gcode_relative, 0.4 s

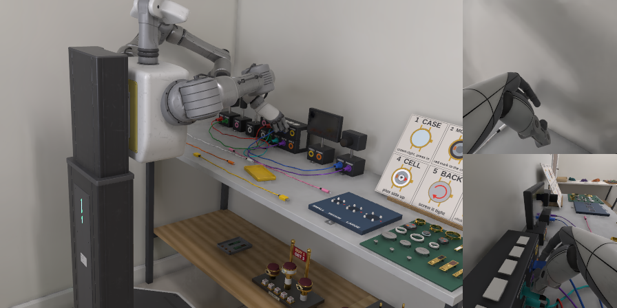R 736 80 87, 54 -2 -84, -6 -100 -2, 5, tips 18 37 121, 18 67 123, 7 49 68, -11 47 60. L 644 541 146, 41 42 -81, 71 -70 0, 16, tips 16 -28 122, 17 -73 124, 7 -47 80, -11 -43 71. Base. Camera -718 -1358 655, 60 73 -32, 78 -62 6

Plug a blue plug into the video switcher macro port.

T1 G91 G1 X0.7 Y-0.4 Z0.9 A0.0 B0.0 C0.0 S0.0
T2 G91 G1 X0.4 Y0.0 Z-0.3
